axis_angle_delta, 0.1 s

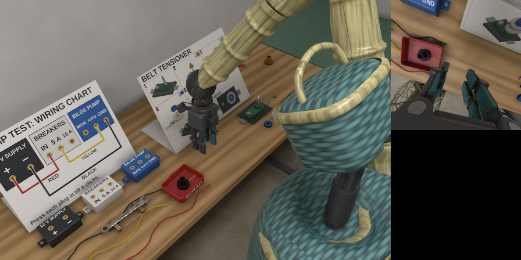R 580 -111 965, 0 1 -100, 19 -98 -1, 40. Base. Camera -140 439 1874, 59 -43 -69, -63 -78 -6

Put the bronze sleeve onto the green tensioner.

position: 0.9 -5.6 0.0; rotation: -0.40 0.18 -0.90 1.1
base: 0.0 0.0 0.0
